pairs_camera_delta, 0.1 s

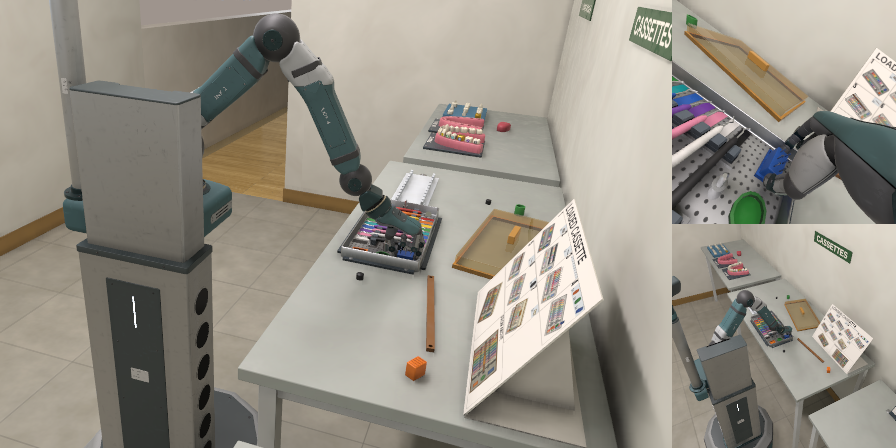R 173 74 1401, 7 85 53, 96 9 -27, 22, tips 16 22 124, 15 72 125, 7 45 63. Base. Camera 656, 7 -91 -41

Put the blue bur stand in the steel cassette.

position x=+2 y=+1 z=+4 rotation rx=+0.2 ry=-0.9 rz=+1.5 grip=-15 thumb thumb_x=-2 thumb_y=+9 thumb_z=-1 index index_x=+1 index_y=-11 index_z=-2 middle middle_x=+0 middle_y=+0 middle_z=+0 | base forward=+0 left=+0 turn_left=+0.0
